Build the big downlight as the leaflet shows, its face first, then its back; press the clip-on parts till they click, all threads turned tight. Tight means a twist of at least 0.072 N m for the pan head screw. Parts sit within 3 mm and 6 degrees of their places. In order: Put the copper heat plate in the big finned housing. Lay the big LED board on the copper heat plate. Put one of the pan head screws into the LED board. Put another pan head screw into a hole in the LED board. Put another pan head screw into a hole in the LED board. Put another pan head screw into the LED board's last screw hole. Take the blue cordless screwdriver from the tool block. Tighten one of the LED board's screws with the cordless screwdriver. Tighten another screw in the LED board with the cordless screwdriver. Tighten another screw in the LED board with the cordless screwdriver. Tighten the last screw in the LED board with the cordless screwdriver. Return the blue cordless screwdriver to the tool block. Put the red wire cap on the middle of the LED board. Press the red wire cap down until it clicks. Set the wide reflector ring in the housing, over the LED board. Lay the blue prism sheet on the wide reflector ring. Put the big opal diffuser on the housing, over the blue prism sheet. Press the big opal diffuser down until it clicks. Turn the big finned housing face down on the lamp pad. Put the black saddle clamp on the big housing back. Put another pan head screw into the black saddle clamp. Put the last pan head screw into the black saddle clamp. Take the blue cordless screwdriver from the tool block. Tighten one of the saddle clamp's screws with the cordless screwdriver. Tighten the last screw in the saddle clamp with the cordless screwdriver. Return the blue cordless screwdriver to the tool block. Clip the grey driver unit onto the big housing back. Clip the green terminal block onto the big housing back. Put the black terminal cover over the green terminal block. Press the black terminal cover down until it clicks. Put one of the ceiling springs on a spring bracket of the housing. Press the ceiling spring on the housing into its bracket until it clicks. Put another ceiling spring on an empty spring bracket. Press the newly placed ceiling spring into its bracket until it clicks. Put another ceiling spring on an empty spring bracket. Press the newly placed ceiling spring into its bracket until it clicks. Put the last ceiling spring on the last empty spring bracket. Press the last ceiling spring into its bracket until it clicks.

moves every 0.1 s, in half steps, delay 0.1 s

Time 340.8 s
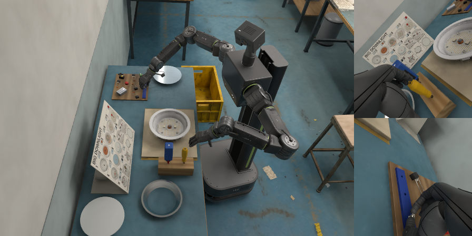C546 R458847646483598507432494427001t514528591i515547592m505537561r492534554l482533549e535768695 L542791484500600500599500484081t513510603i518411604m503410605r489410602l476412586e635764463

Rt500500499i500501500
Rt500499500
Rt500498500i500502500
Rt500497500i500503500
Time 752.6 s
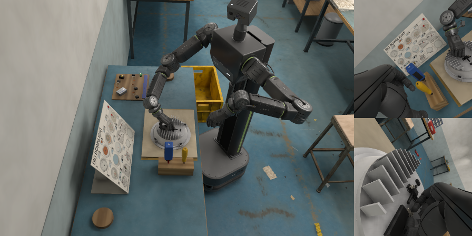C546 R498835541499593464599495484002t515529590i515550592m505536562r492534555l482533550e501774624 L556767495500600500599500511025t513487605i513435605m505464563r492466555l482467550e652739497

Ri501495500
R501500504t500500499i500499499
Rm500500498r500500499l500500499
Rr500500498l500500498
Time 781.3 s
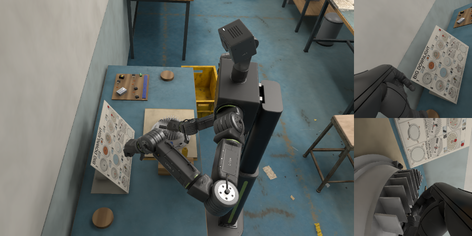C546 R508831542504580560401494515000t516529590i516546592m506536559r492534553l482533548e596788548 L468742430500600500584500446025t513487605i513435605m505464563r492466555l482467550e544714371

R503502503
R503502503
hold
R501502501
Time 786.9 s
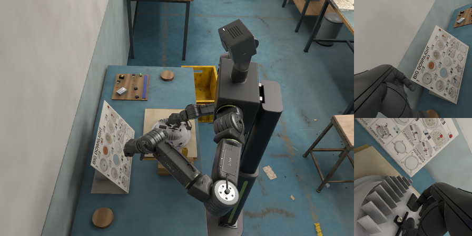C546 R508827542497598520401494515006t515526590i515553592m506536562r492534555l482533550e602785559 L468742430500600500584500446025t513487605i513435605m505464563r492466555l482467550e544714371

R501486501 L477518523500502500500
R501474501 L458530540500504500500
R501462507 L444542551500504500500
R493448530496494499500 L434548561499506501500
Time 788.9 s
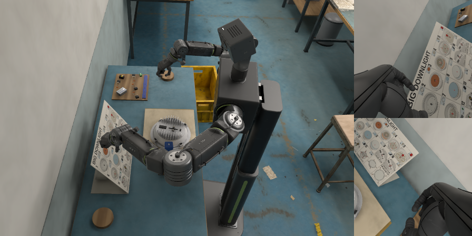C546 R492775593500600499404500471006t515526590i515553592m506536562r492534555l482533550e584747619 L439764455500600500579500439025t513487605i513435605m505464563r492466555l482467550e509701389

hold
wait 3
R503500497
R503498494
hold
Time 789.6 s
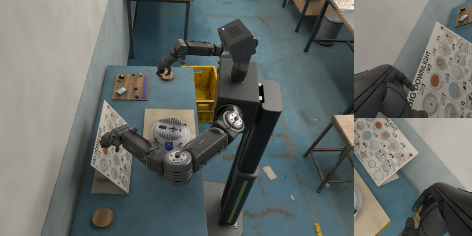C546 R492775593500600499404500471006t515526590i515553592m506536562r492534555l482533550e584747619 L439764455500600500579500439025t513487605i513435605m505464563r492466555l482467550e509701389

R503498497
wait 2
Lt500501500i500499500
Lt500506501i501493501m499499509
Lt500514501i504484501m499488529
Lt500520499i505482500m499463540
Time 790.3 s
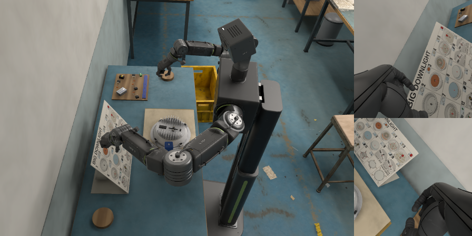C546 R492775593500600499404500471006t515526590i515553592m506536562r492534555l482533550e584747619 L439764455500600500579500439030t513490605i513430606m505464568r492466555l482467550e509701389

Lt500518498i505484498m501451532
Li504491498m501459515
Lm501477502
hold
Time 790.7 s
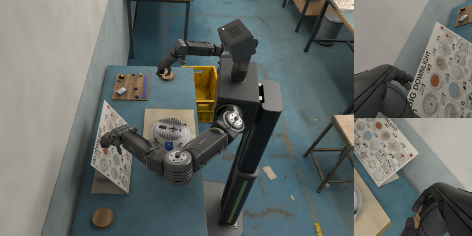C546 R492775593500600499404500471006t515526590i515553592m506536562r492534555l482533550e584747619 L439764455500600500579500439081t513510603i519412605m505416606r492466555l482467550e509701389

hold
Rt500499501i500501501m499500501
Rt500493507i499508508m499501510
Rt500481513i501521513m498509527
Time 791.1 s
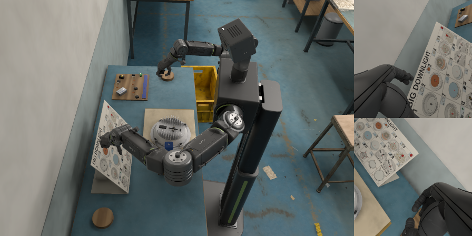C546 R492775593500600499404500471008t515525592i514555595m505536565r492534555l482533550e584747619 L439764455500600500579500439081t513511603i520411604m505411606r492466555l482467550e509701389

Rt500473513i504531511m498534540
Rt499471506i504527504m500550532
Rt498480500i505515499m501540515
Rm502525502
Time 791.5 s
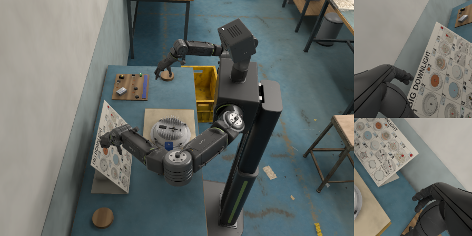C546 R492775593500600499404500471078t514493604i518588605m504580606r492534555l482533550e584747619 L439764455500600500579500439081t513511603i520411604m505411606r492466555l482467550e509701389

hold
Rm501505500
hold
B499497502
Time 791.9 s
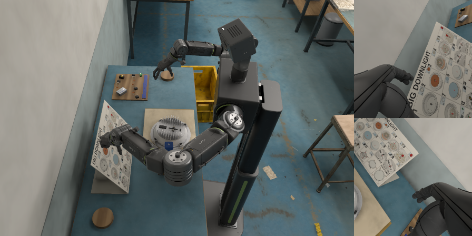C546 R492775593500600499404500471081t513490603i520589604m505589605r492534555l482533550e584747619 L439764455500600500579500439081t513511603i520411604m505411606r492466555l482467550e509701389

B498491508
B497483515
R506500506500500500500 L506496506 B495475522
B493467529
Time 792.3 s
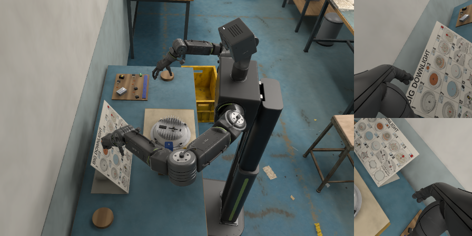C546 R490775594500600500405500467081t513490603i520589604m505589605r492534555l482533550e581747626 L443764454500600500582500442081t513511603i520411604m505411606r492466555l482467550e516701393

B492459535
B491453541
B490447546
B490443550
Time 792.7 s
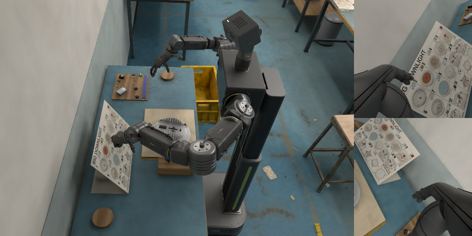C546 R485775602500600500410500456081t513490603i520589604m505589605r492534555l482533550e572746644 L456764458500600500588500453081t513511603i520411604m505411606r492466555l482467550e535701405

B489439553
B489436556
B489434558
B489434558
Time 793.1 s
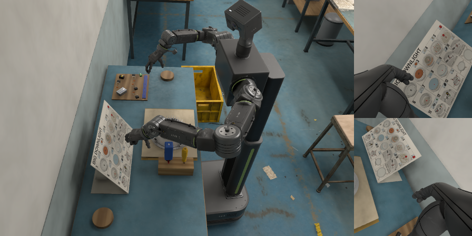C546 R477775611500600500419500442081t513490603i520589604m505589605r492534555l482533550e555746666 L471764464500600500595500468081t513511603i520411604m505411606r492466555l482467550e558701424

B488434557
R500500500 B488435556
B489438554
B490442551
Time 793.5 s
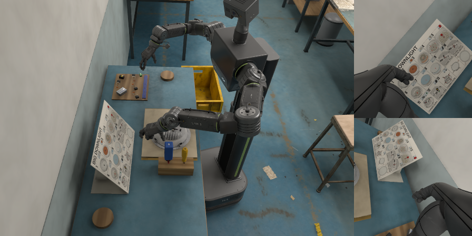C546 R466775619500600500430500429081t513490603i520589604m505589605r492534555l482533550e535746686 L486764473500600500599500484081t513511603i520411604m505411606r492466555l482467550e579701448

B490446547
B491452542
B492458536
B493465530
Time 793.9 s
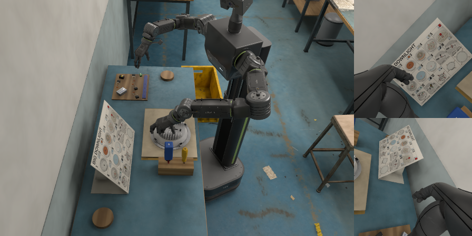C546 R458775624500600500439500421081t513490603i520589604m505589605r492534555l482533550e517746699 L496764481500600500600500497081t513511603i520411604m505411606r492466555l482467550e591701469

B495473524
B496481517
B498489510
hold
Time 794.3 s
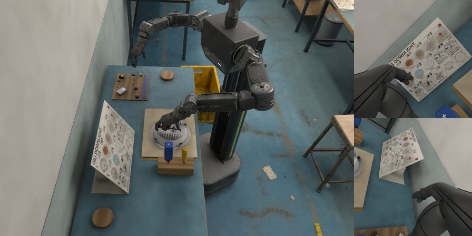C546 R454775625500600500444500417081t513490603i520589604m505589605r492534555l482533550e509746704 L500764485500600500600500503081t513511603i520411604m505411606r492466555l482467550e596701478

hold
hold
hold
hold
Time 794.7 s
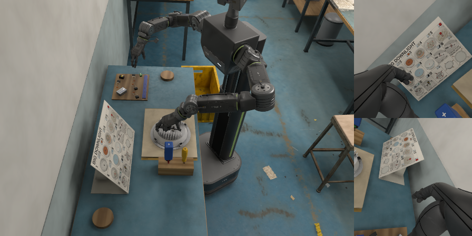C546 R454775624500600500444500417081t513490603i520589604m505589605r492534555l482533550e509746704 L500764484500600500600500503081t513511603i520411604m505411606r492466555l482467550e596701478

hold
hold
hold
hold
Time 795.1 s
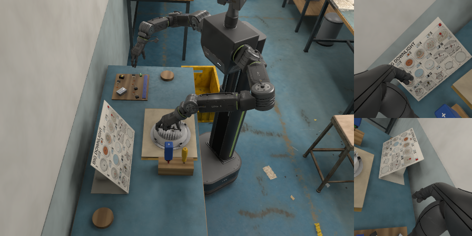C546 R454775625500600500444500417081t513490603i520589604m505589605r492534555l482533550e509746704 L500764485500600500600500503081t513511603i520411604m505411606r492466555l482467550e596701478

hold
hold
hold
hold
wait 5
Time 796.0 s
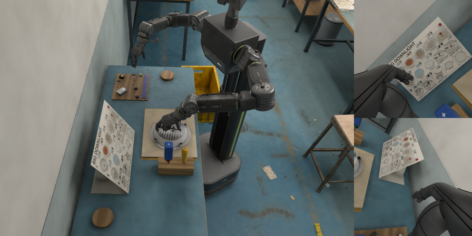C546 R454775625500600500444500417081t513490603i520589604m505589605r492534555l482533550e509746704 L500764485500600500600500503081t513511603i520411604m505411606r492466555l482467550e596701478

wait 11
R501502501 L501502501
R501512501e499514499 L501512501e497514500
R503528500e499530499 L503528500e497530500
R503546500e500546500 L503546500e497546500
R503562500e501554499 L503562500e497556500
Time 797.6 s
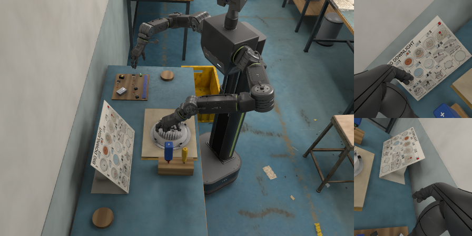C546 R454779625500600500444500417081t513490603i520589604m505589605r492534555l482533550e509750704 L500768485500600500600500503081t513511603i520411604m505411606r492466555l482467550e596705478

R501560501e501554499 L501560501e497556500
R501554501e500552500 L501554501e497552500
R503548503e497550500 L501548501e499550501
R504552501e497554500 L504550501e499552501
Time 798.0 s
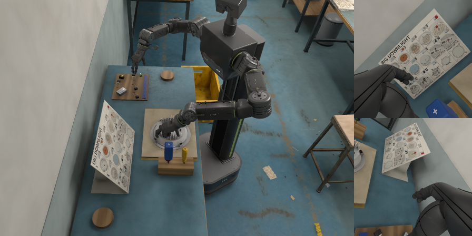C546 R454789625500600500444500417081t513490603i520589604m505589605r492534555l482533550e509760704 L500778484500600500600500503081t513511603i520411604m505411606r492466555l482467550e595714478

R504554501e499556499 L504554501e499556501
R503554500e499556499 L501554501e497556500
R501544501e496550499 L501546501e500552500
R501528501e494538500 L501528501e500540500
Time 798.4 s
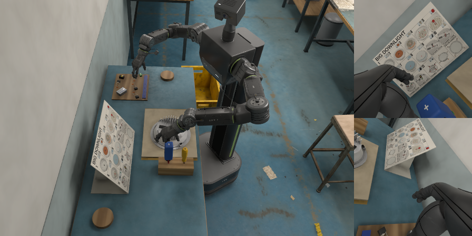C546 R454798625500600500444500417081t513490603i520589604m505589605r492534555l482533550e509769704 L500787485500600500600500503081t513511603i520411604m505411606r492466555l482467550e595723478

R501512501
hold
hold
hold
hold
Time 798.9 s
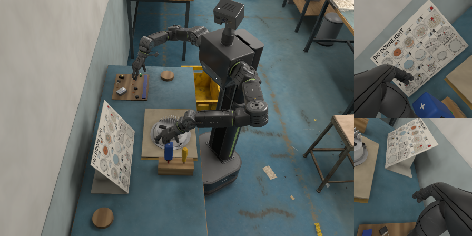C546 R454800625500600500444500417081t513490603i520589604m505589605r492534555l482533550e509772704 L500788485500600500600500503081t513511603i520411604m505411606r492466555l482467550e596726478

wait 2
L503500500
hold
L504500499t500492501i500504501m500503500
L507500493t500490501i500509501m500509500
L510500490i500513501m500511500
L508500491t500494501i500510500m500511500
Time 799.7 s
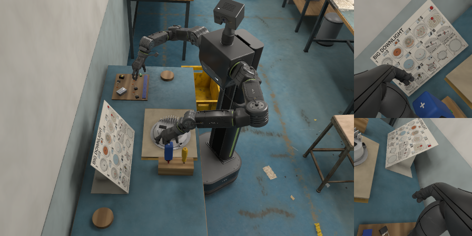C546 R454800625500600500444500417081t513490603i520589604m505589605r492534555l482533550e509772704 L501789484500600500600500503073t513503604i520418606m505416606r492466555l482467550e597726478

L507500496t500494501i500503500m500504500
Lt500498500i500499500m500500499
Lt500498500m500499500r500500499
Li500502500m500502500r500501500
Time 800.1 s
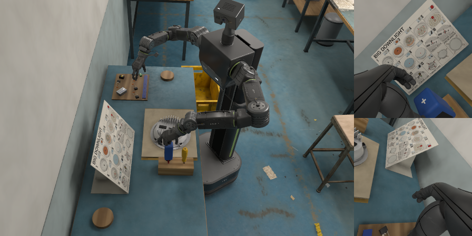C546 R454800625500600500444500417081t513490603i520589604m505589605r492534555l482533550e509772704 L502789483500600500600500503061t513497605i520424606m505423605r492466555l482467550e597726478

Li500499500m500501500
Li500499500m500501500r500500499
Lt500501500r500499500
Lt499500500i500501500m500501500
L501508501500498500500t500491500i500505500m500505500r500500499l500500499
L501524504500494500500t501478499i499511500m500511499r500500497l500500498
L501540507500492500500t502466494i499517499m500517497
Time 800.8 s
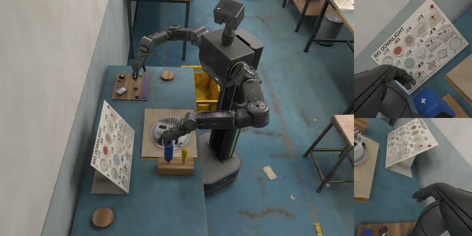C546 R454800625500600500444500417081t513490603i520589604m505589605r492534555l482533550e509772704 L502790483500600500600500504048t513489605i520428606m505429605r492466554l482467549e597727478

L501548507t500507499i500498499m500497500r500500501l500500501
L503552506500494500500t500518500i501492500m500491501e489528497
L503568503t500522501i501490500m500489502
L499560496t500491500i500508500m500507500
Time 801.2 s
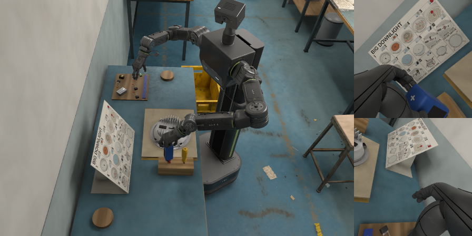C546 R454800625500600500444500417081t513490603i520589604m505589605r492534555l482533550e509772704 L502799484501600500600499508056t513495604i520426606m505426605r492466555l482467550e595731477

L501530499t501481499i500512500m500511499r500500499l500500499
L507518501500500500500t501479498i500512499m500511498r500500501l500500498
Lt498481497m500506499r500500501
Lt499480497i499508499m500506499r500500501l501500498
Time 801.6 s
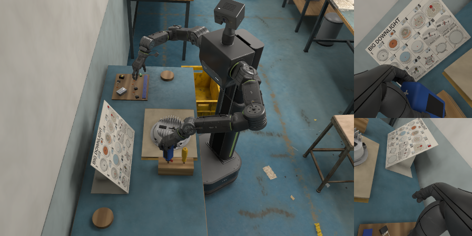C546 R454800625500600500444500417081t513490603i520589604m505589605r492534555l482533550e509772704 L502800484500600499600500508047t515492605i521432605m505433605r492465551l482467548e595732477

L503516500t498479497m500506499r500500501
Lt499477497m500507499
Lt498476496i499509499r500501501l500499499
Lt498475496m500508499
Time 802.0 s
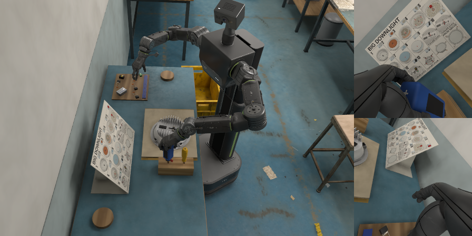C546 R454800625500600500444500417081t513490603i520589604m505589605r492534555l482533550e508772704 L502800484500600499600500508046t516492605i520433605m505434605r492465549l482467547e595732477

Lt499473495i499510499m500508498l500499499
hold
Lt499471494i499511499m500509498r500500501l500500499
hold
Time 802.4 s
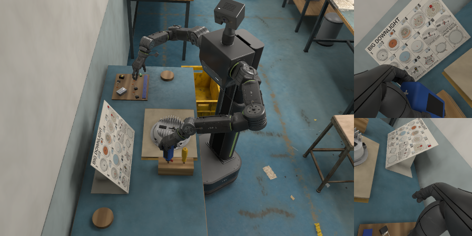C546 R454800625500600500444500417081t513490603i520589604m505589605r492534555l482533550e508772704 L502801484500600500600500508045t516492605i520433605m504434605r492465549l482466546e595732477

Lt499469493i499512498m501510498l500500499
Lt499468493r500501500
Lt499467492i498513498m501511497
Lt499466491i498513498l500500499
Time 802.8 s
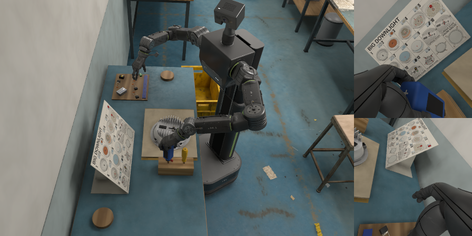C546 R454800625500600500444500417081t513490603i520589604m505589605r492534555l482533550e508772704 L502801484500600500600500508045t517492605i521434605m504434605r492464549l482466545e595732477

Lt499464491m500512497
Lt499463490i498514498
hold
Lt499461489i498515497m501513497r500500499l501499499
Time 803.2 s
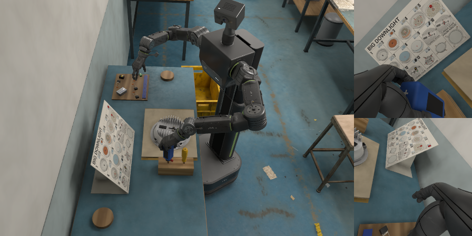C546 R454800625500600500444500417081t513490603i520589604m505589605r492534555l482533550e508772704 L502801484500600500600500508045t517491605i520434605m504434604r492464548l481466544e595732477

hold
Lt499459487i499517496m501515496
hold
Lt500458487l500500499
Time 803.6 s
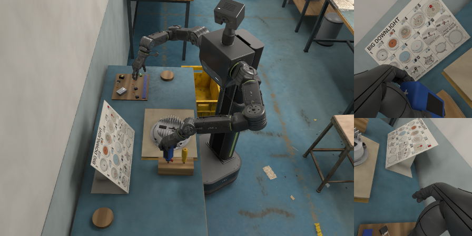C546 R454800625500600500444500417081t513490603i520589604m505589605r492534555l482533550e508772704 L502801484500600500600500508044t517491605i520434605m504435604r492464548l482465543e595732477

hold
hold
hold
hold
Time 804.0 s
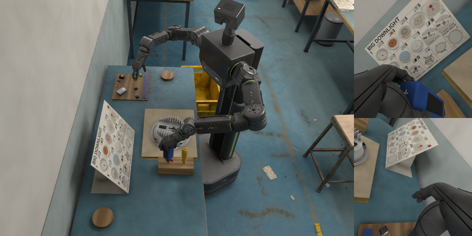C546 R454800625500600500444500417081t513490603i520589604m505589605r492534555l482533550e508772704 L502801484500600500600500508044t517491605i521434605m504435604r492464547l482465543e595732477

hold
hold
hold
hold
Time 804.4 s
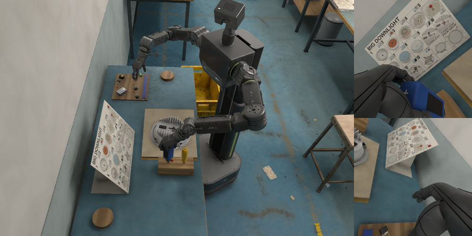C546 R454800625500600500444500417081t513490603i520589604m505589605r492534555l482533550e508772704 L502801484500600500600500508044t517491605i521434605m504435604r492464547l482465543e595732477

hold
hold
hold
hold
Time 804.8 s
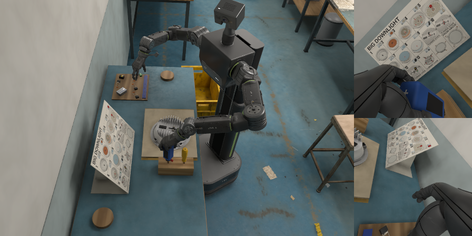C546 R454800625500600500444500417081t513490603i520589604m505589605r492534555l482533550e508772704 L502801484500600500600500508044t517491605i521434605m504435604r492464547l482465543e595732477

hold
hold
hold
hold
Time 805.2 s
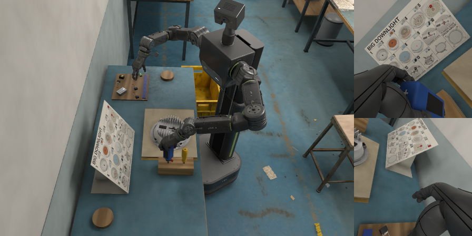C546 R454800625500600500444500417081t513490603i520589604m505589605r492534555l482533550e508772704 L502801484500600500600500508044t517491605i521434605m504435604r492464547l482465543e595732477

hold
hold
hold
hold
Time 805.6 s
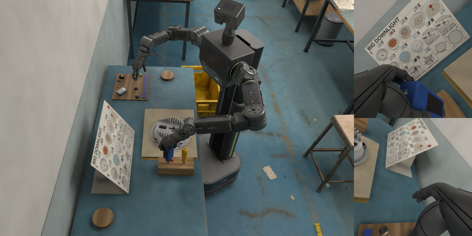C546 R454800625500600500444500417081t513490603i520589604m505589605r492534555l482533550e508772704 L502801484500600500600500508044t517491605i521434605m504435604r492464547l482465543e595732477

hold
hold
hold
hold
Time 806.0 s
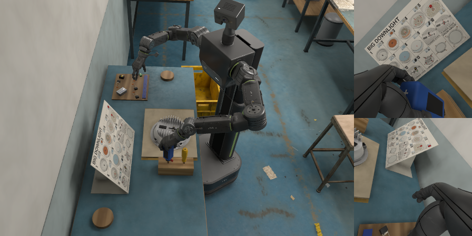C546 R454800625500600500444500417081t513490603i520589604m505589605r492534555l482533550e508772704 L502801484500600500600500508044t517491605i521434605m504435604r492464547l482465543e595732477

hold
hold
hold
hold
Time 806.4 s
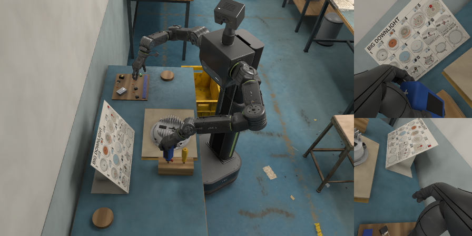C546 R454800625500600500444500417081t513490603i520589604m505589605r492534555l482533550e508772704 L502801484500600500600500508044t517491605i521434605m503435604r492464547l482465543e595732477

hold
hold
hold
hold
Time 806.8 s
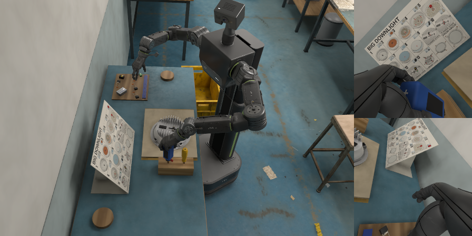C546 R454800625500600500444500417081t513490603i520589604m505589605r492534555l482533550e508772704 L502801484500600500600500508044t517491605i521434605m503435604r492464547l482465543e595732477

hold
hold
hold
hold
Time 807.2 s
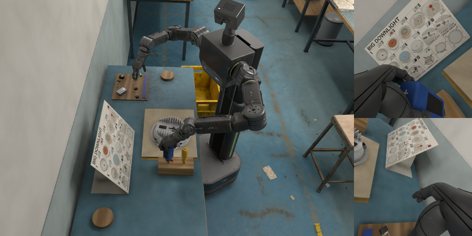C546 R454800625500600500444500417081t513490603i520589604m505589605r492534555l482533550e508772704 L502801484500600500600500508044t517491605i521434605m503435604r492464547l482465543e595732477

hold
hold
hold
hold
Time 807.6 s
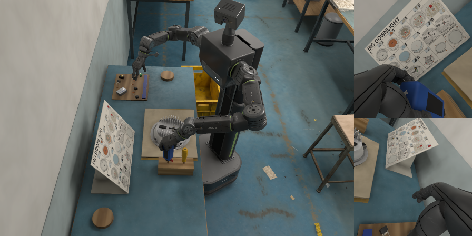C546 R454800625500600500444500417081t513490603i520589604m505589605r492534555l482533550e508772704 L502801484500600500600500508044t517491605i521434605m503435604r492464547l482465543e595732477

hold
hold
hold
hold
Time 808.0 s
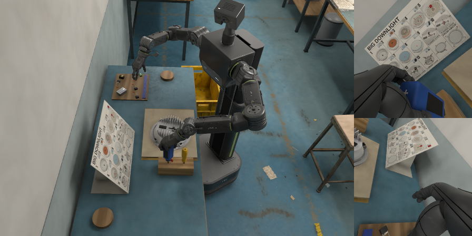C546 R454800625500600500444500417081t513490603i520589604m505589605r492534555l482533550e508772704 L502801484500600500600500508044t517491605i521434605m503435604r492464547l482465543e595732477

hold
hold
hold
hold
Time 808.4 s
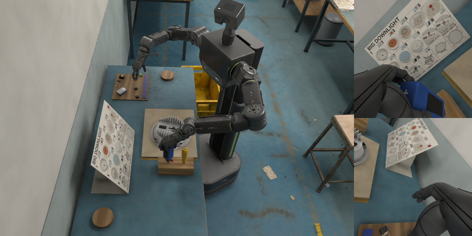C546 R454800625500600500444500417081t513490603i520589604m505589605r492534555l482533550e508772704 L502801484500600500600500508044t517491605i521434605m503435604r492464547l482465543e595732477

hold
hold
hold
L503504500
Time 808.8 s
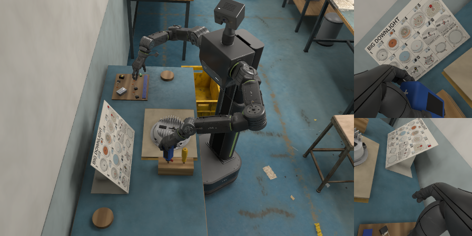C546 R454800625500600500444500417081t513490603i520589604m505589605r492534555l482533550e508772704 L502801484500600500600500508044t517491605i521434605m503435604r492464547l482465543e595732477

L503496500
L503492500
L503490500t499468492i498513498m501512497
Lt500489499i499505500m500505499
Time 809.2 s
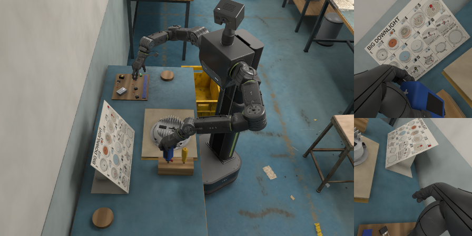C546 R454800625500600500444500417081t513490603i520589604m505589605r492534555l482533550e509772704 L502800484501600500600499508044t517490605i521433605m504434605r492464547l482465543e595732477

Lt501501500i500501500m500500499
Lt501502500i500500499
Lt500502500i500499500m500499500
Lt500502500i500498500m500498500
